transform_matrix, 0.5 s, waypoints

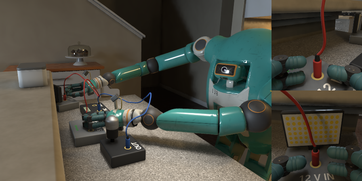R 692 -447 971, 97 16 -19, 17 -98 4, 26, tips 0 -22 130, 12 21 131, -12 21 130. L 693 -123 962, 68 -73 -11, -74 -67 -7, 27, tips 0 22 130, 12 -21 131, -12 -22 131. Base. Camera 902 615 1250, -47 -85 -24, -88 48 0
right matrix: 0.185 0.171 0.968 0.692 0.073 -0.984 0.160 -0.447 0.980 0.041 -0.194 0.971; gripper: 0.026; thumb: 0.000 -0.022 0.130; index: 0.012 0.021 0.131; middle: -0.012 0.021 0.130
left matrix: 0.019 -0.736 0.677 0.693 -0.128 -0.673 -0.728 -0.123 0.992 -0.073 -0.107 0.962; gripper: 0.027; thumb: 0.000 0.022 0.130; index: 0.012 -0.021 0.131; middle: -0.012 -0.022 0.131
base: 0.000 0.000 0.000

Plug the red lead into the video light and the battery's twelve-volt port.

right matrix: 0.563 0.128 0.817 0.613 0.182 -0.983 0.029 -0.459 0.807 0.132 -0.576 1.027; thumb: 0.000 -0.023 0.130
left matrix: -0.435 -0.593 0.677 0.672 -0.514 -0.453 -0.728 -0.102 0.739 -0.665 -0.108 0.983; gripper: 0.026; middle: -0.012 -0.021 0.131
